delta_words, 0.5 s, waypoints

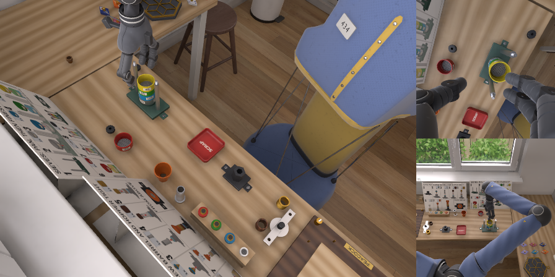R -129 683 628, 0 100 0, 41 0 91, 65, tips 0 -45 177, 15 43 178, -15 43 178. Base. Camera 1621, 9 85 51, 99 -11 0

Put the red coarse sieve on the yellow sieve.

R left 34 down 30 near 109 tipaway 0 open 1t500500500i500500500m500500500 B500500500
